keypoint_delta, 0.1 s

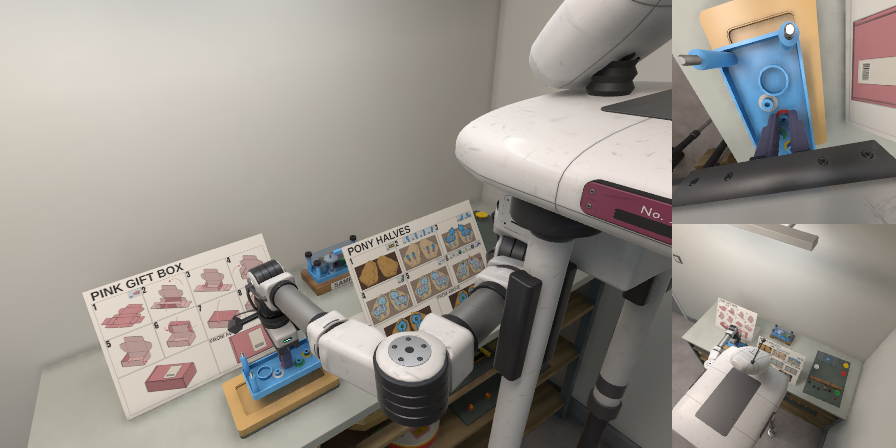R -175 652 606, 0 100 0, -49 0 87, 14. Base. Camera 730, -4 46 89, 100 9 0

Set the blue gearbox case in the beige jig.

R485511494494500513508500488 B500500500
